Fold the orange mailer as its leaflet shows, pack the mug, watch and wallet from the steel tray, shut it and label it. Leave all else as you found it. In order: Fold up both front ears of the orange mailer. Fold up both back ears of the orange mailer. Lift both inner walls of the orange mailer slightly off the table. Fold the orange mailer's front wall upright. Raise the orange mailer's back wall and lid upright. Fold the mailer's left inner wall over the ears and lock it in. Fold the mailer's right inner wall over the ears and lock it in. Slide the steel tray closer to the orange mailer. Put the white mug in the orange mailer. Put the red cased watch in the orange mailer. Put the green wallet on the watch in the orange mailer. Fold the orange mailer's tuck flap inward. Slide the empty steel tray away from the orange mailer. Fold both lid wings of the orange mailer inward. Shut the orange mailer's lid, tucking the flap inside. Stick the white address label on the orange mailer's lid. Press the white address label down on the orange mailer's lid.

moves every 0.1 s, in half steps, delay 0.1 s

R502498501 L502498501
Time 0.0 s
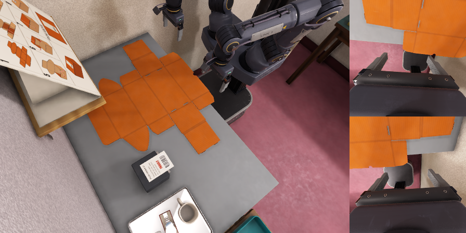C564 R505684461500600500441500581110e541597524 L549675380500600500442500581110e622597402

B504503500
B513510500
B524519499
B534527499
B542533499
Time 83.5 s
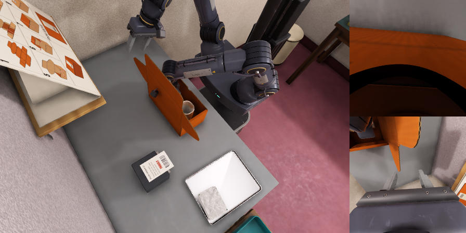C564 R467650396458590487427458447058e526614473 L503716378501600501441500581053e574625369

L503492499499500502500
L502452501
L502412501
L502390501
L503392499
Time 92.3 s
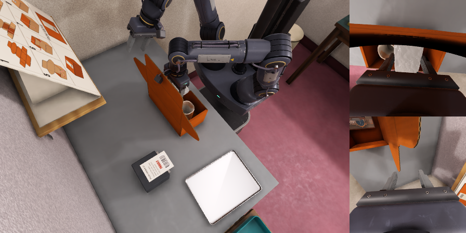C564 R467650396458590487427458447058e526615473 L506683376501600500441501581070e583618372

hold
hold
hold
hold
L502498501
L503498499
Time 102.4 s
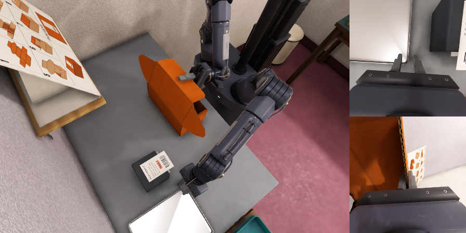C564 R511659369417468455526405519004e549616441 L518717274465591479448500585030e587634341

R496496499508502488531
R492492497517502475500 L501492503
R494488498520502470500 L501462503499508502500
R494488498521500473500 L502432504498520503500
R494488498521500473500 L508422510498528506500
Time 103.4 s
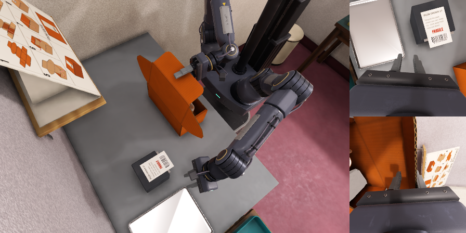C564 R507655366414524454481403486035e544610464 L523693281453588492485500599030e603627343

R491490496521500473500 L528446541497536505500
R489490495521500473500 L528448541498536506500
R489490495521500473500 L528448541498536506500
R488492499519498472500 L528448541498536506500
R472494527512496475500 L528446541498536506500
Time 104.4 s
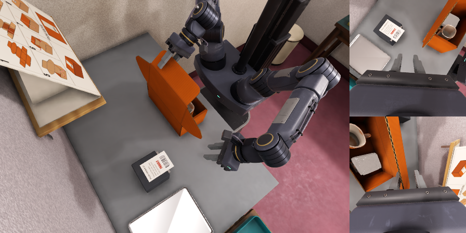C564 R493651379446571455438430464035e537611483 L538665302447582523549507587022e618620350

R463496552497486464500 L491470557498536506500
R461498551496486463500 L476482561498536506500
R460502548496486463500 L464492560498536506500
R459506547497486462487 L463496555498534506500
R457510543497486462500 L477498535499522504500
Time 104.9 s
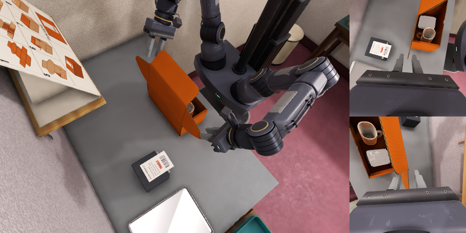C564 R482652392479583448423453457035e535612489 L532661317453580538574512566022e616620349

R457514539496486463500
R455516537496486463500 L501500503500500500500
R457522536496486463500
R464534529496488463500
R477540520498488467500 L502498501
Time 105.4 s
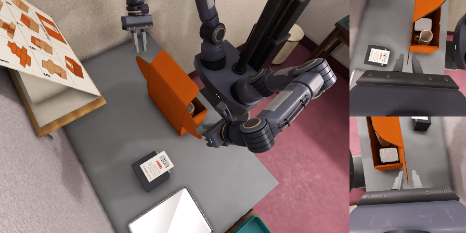C564 R470658401514582444417479449022e523616483 L530661319454580539576513563022e615621349

R489526512499492480500
hold
hold
R503500499500500500500
hold
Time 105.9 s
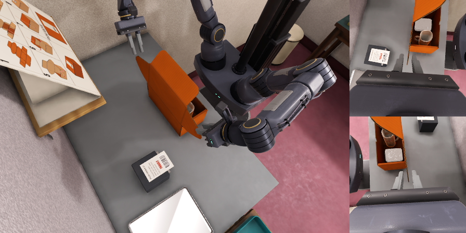C564 R469661403524580444417487446022e519619481 L531661319454580539576513563022e615621349

hold
hold
R500498500 L502500501
hold
hold
hold
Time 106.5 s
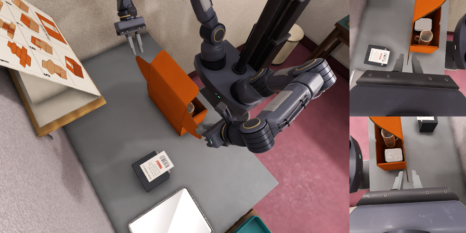C564 R468661402524580444417487446022e518619481 L531661319454580539576513563022e615621349

R509512494 L498512511499502502500
R515526488499498502497 L492524519496502502497
R516530487499496504500 L490528522496504502500
R517526490499498502500 L492526523500502500500
R518516498503510492500 L503518521506490494500
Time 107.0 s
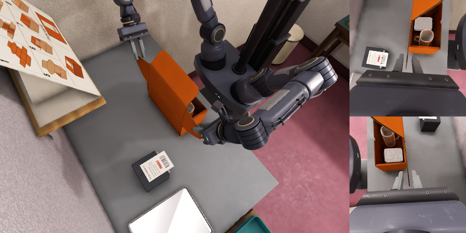C564 R471667400524580444418485444019e519618481 L528667323454580539577514562022e616620350

R522508507507522483497 L513506521514476490496
R525500512509530480500 L520500521517470485500
R525500512509530480497 L519500522517470485497
R528500509510532478500 L516500523517468485500
R529500507510532478497 L515500524517468485497
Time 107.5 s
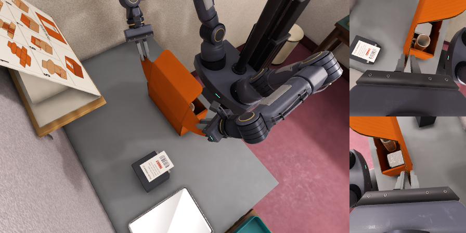C564 R477669402524580444406505467014e524616484 L532669328453580538559496580015e620617355

R530500506510530478500 L513500528520470485500
R529500503509530480500 L510500528519470486497
R530500498510530478500 L507500529519470486500
R529500496508528477497 L505500528517470485500
R526500493507530478500 L502500526518470483500
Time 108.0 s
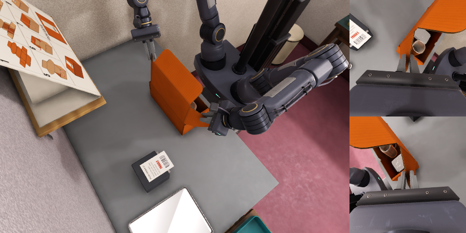C564 R485669402524580445403526496010e529614487 L534669335453580538532475591010e624615359

R523502494509530480500 L502502526520470485500
R523502494510530478500 L500504524520470485500
R523502491511532476500 L500504524518470483496
R521504490511532476500 L499504523518470483509
R519504489511532476500 L499504523520470482500
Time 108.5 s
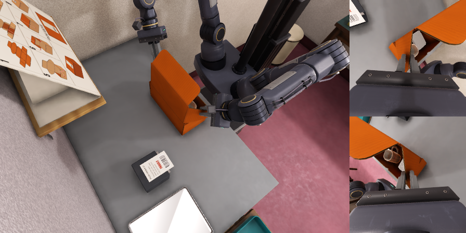C564 R490669400523580444413543525011e532613488 L534668341452579538501458591012e626614362

R518504488511530476509 L497504522521470483500
R518506488512530475500 L496506524522470481500
R515506488511532473500 L495506521522470481509
R515506488511532473500 L494506520522470481500
R512506486511532476509 L492506519521470483509
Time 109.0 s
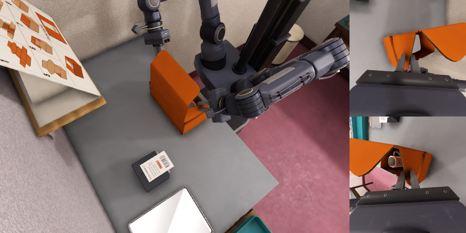C564 R495669396524579444434555551014e532613487 L532669346453580538470445578015e626614363

R512506486510532478500 L490506518518470483500
R512508489509530480509 L495508518517472485509
R515514496506524484500 L499514519514478490500
R518526505498512499500 L511526519503488502500
R520538516488502514500 L520538516490498515500
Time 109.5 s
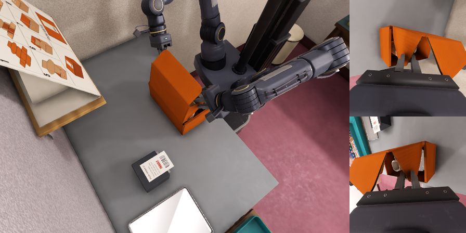C564 R499672394522579443455560566016e534613488 L531672350451579537449440562016e628613365

R520544521483498525500 L524544514482504524500
R515544517480496530500 L519544511478506526500
R510544514480492533500 L517546507475506526500
R505542513483492529500 L515542503476508525500
R502526508489496519500 L507528500484506516500
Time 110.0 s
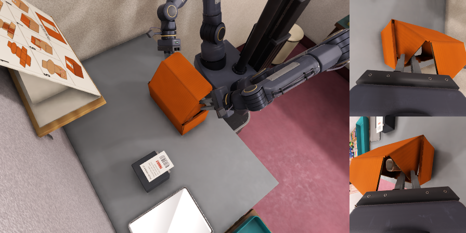C564 R503683398505572430436556553015e543612499 L537682353435572525467444576016e639613373

L501512498
hold
R500500500
R500500500498500499517 L501502498500500500516
hold
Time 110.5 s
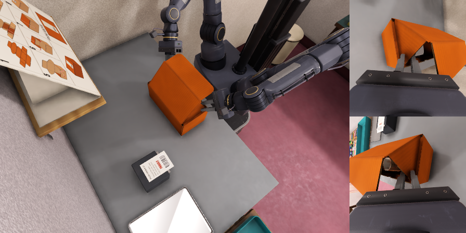C564 R503684399503570429434555552015e543613499 L537684353433571524469445578016e640613374

hold
hold
hold
hold
R507496504 L507494504
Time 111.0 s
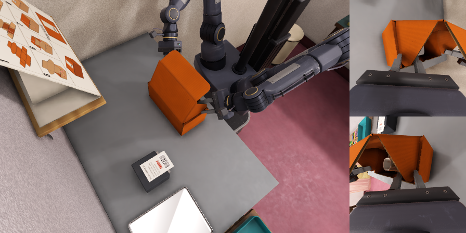C564 R503684399503570429435555552032e543613499 L537684353433571524469445577032e639613374

R530476523 L530474520
R548456547500498500500 L555454532497502501500
R520454567499492504500 L562448515487512498500
R472468566502482508500 L548452482477522494500
R438484535502474511500 L530452462474526492500
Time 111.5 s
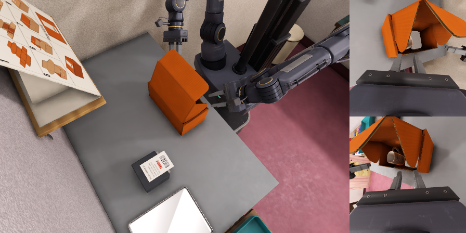C564 R506676411505571429430553548032e553614508 L548674355436574523475452584032e650614383

R426494499502468516500 L519446465474528492500
R426500470502464518500 L506438473474528492500
R433502457502464518500 L496436481474526492500
R435502454500466517500 L488434485474526492500
R435502454500466517500 L485434487474526492500
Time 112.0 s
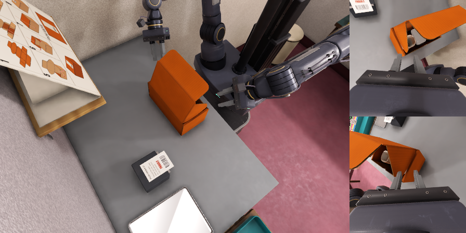C564 R487675404516573434411540523032e536613492 L549658348447583518495476597032e646613379

R434502451500466517500 L481432492471528493500
R434504451500466517500 L474436499473528494500
R436502452500466517500 L463448511473528494500
R436502452500466517540e436536423 L453464524473528494500
R436502452500466517540 L447480536473526494500
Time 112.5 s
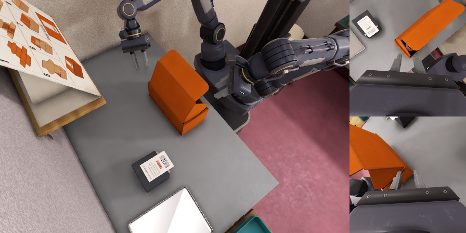C564 R469677391525577442404525492032e516620472 L541643349456590508520501598032e636613371

R440502450500466517540 L448494542473526494530
R453508444499466519540 L448500545473526494500
R473512436499466519540 L445500545474526492500
R504518433500466517540 L447500544474526492500
R531522436500468517540 L448502545475528495500
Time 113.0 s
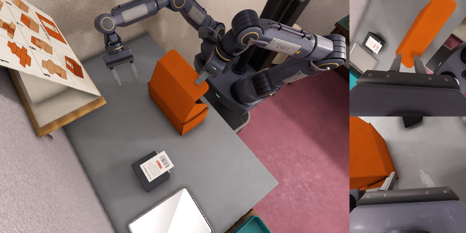C564 R459680375530583452408511461072e503634452 L525643360464593495544522587049e622612365

R547524438499466519538 L447500546473528494500
R550524440500468517500 L447500544473526494500
R556530434502478511500 L447502544473526494500
R557530433501490506500 L447502544475526495500
R539518456 L443500549476526493500
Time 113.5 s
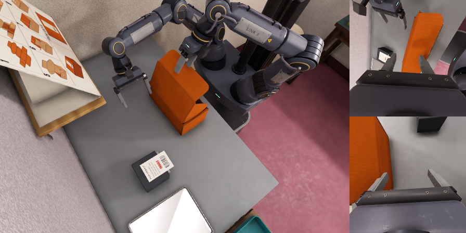C564 R473688357530587460419501441110e507638439 L511643372466592481566538565062e603613366

R516504484499500502500 L443500549479522495500
L463502533487512498500
L491500510496504499500
L503498499
hold
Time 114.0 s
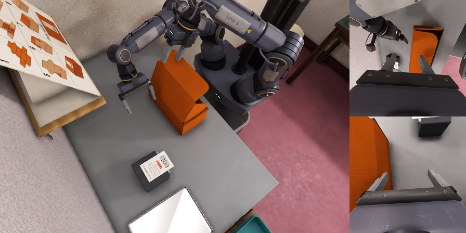C564 R474688355530587460420500441110e508637439 L503643379466591475573542554062e593615370

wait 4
R503498502
hold
hold
R502496501
hold
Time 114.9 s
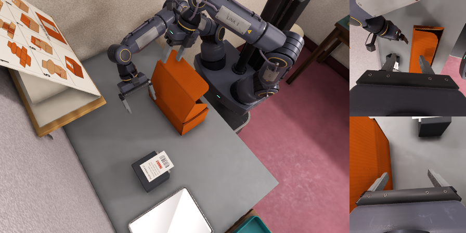C564 R474688355530587460419500441110e508637439 L503643379466591475573542554062e593615370

R503500502 L503500502
R512508508500498500500 L513516509500498500500
R520516513 L523534516
R523520516 L527540521499498502500
R522520515500498500500 L527540521
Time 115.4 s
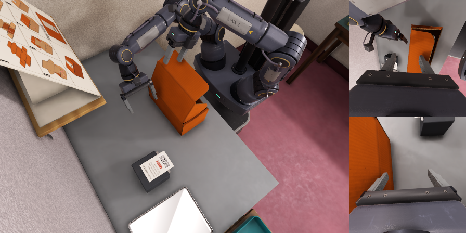C564 R477691357530587460420500440110e509634442 L506648381466591475572542555062e598614369

R515512510 L527542521
L525542520
R503504502 L522544517499500502500
L519548515
L510550507499500502500
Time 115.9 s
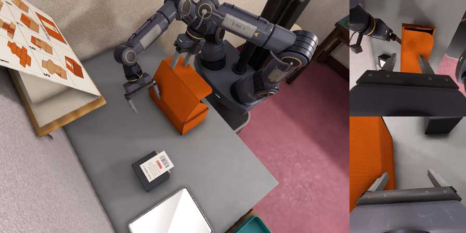C564 R479693358531587460420500439110e509633443 L512660386465590474572544554062e604613369

L498550499499500502500
R502500501 L490550493498500503500
L486548488496500502500
L485546487496500502500
L488548489497500505500
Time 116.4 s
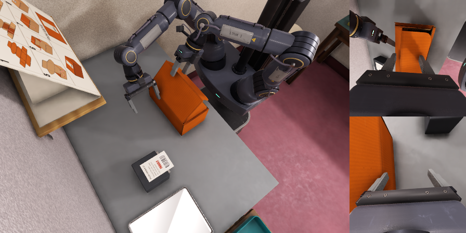C564 R479693358531587460420501439110e509633443 L510673385464589472571546554062e602613368

L497550498497500505500
L507548504497500501511
L515532510506500492500
L519514515514500483517
L517508514518500476500
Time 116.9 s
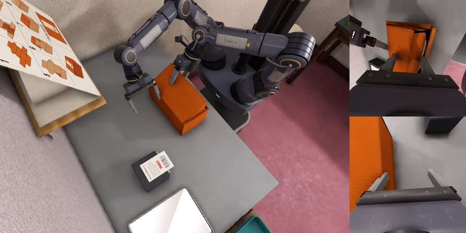C564 R479693358531587460420501440110e509633443 L512684385466590474572543555071e600614367

L514510512517500478500
L515520510512500482500
R498492503 L513530509508500488500
R482462517 L512538508
R464432536 L508536506502500497500
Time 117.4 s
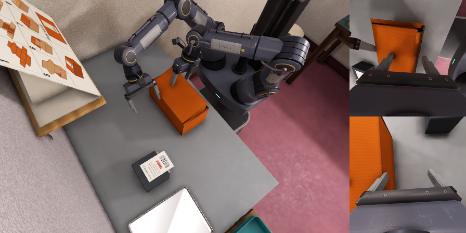C564 R479692359531587461421501439110e509633444 L514689388480597485577525559080e596616366

R460426560 L505522503
R466440576 L503502502500500500508
R470444584 L502472501492500509500
R473448586 L498440499485500519500
R472448588e504484541 L498422499480500525500
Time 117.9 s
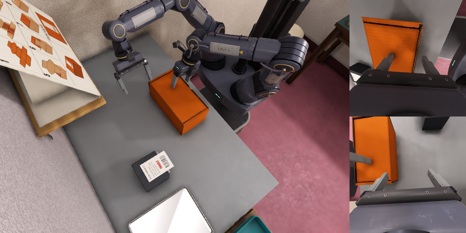C564 R469675377530587460420500440110e508629455 L515689388476595481576531558080e599614367

R472450585e504486534 L499424497480500525500
R485470550e501494520 L500452500490500515500
R496490517e498500506 L500482500497500505500
Re498504499
hold
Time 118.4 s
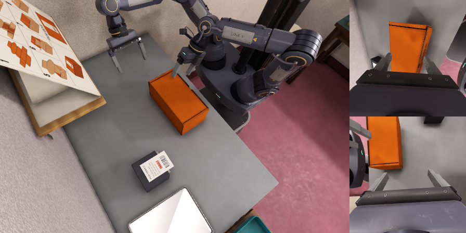C564 R464667391530587460420500439110e509627460 L514676388463588472570547554088e605612369

hold
hold
hold
R504498498
hold
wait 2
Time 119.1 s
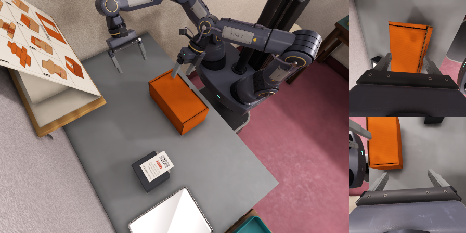C564 R464667390530587461420500439110e509627460 L514676388463588472570547554088e605612369

L495500458499500502460
L488500415497502505460
L486498396497502505460
L486498399497502505460
L485498401497502505472
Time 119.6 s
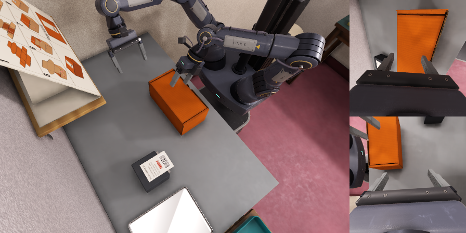C564 R464667390530587461420500439110e509627460 L511676371460587471570549552061e609613365

L487500397496502507500
L487502397496502507500
L488504400497502505500
L489510401497502505500
L491516402496500507500
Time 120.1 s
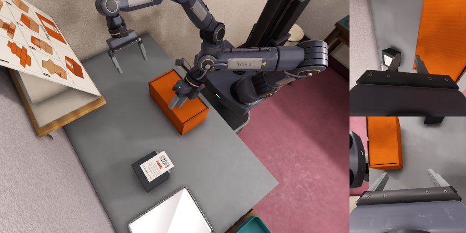C564 R464667390530587460420500439110e509627460 L507678343456584469568554549040e610615360

L494522402494500506500
L496528406495502504500
L499536408497502505500
L502542412497502505500
L504544411497502505500
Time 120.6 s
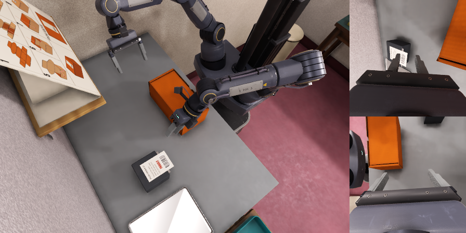C564 R464667390530587461420500439110e509627460 L505686317452581467567559546040e608619352

L504544416497502505500
L505528450
L503512485
R502498504 L501500503499500502500
hold
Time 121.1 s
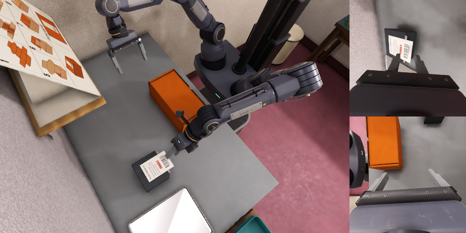C564 R464667390530587461420500439110e509627460 L506694303449579466566561544040e606622347

hold
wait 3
L501498503
hold
hold
hold
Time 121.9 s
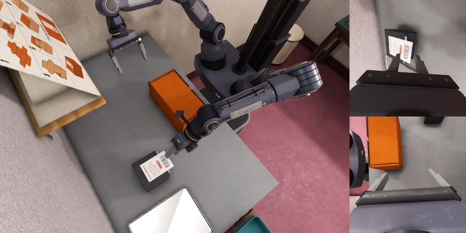C564 R464667390530587461420500439110e509627460 L506694303449579466565561544040e606622348

L492518494
L481536485
L473540479
L474528478500500500482
L483496486
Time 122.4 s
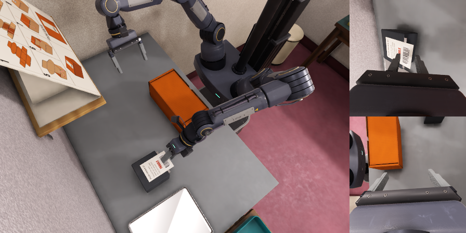C564 R464667390530587461420500439110e509627460 L500701299449579466566561544040e600627344

L495468497
L502468501
hold
hold
L498502499500500500478
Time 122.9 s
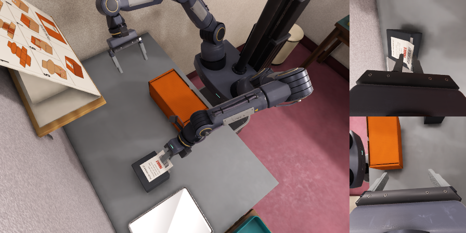C564 R464667390530587461420500439110e509627460 L500697298449579466566561544022e600626344

hold
hold
hold
L503490502
L503470502
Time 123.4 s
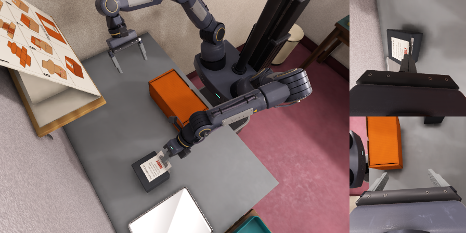C564 R464667390530587461420500439110e509627460 L499696298449579466565562544000e600626344

L493444496500498500500
L473416482
L461404476
L459398482500498500500
L474408514
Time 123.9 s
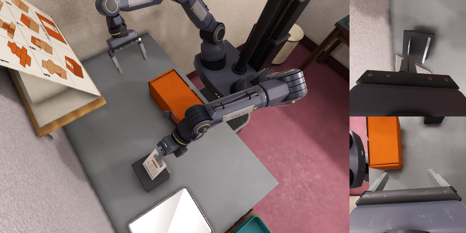C564 R464667390530587461420500439110e509627460 L492675294449579465565561545000e595628344

L493430560
R512502501499500497460 L512460593
R530508498502500489460 L522482607500498500500
R541514496505502486460 L529496611500498500500
R542518495506502484500 L530500609500498500500
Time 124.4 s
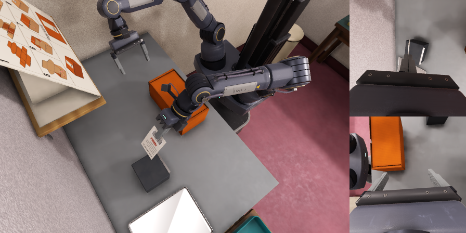C564 R469669390535585462420506440105e510626461 L495665317450579464564562546000e601619354

R544518496504502483460 L530500612500498500500
R543516497504502483460 L532502611
R543514497503500485460 L530502609
R544516496504500483460 L530500612
R544516496506502484460 L530500609500498500500
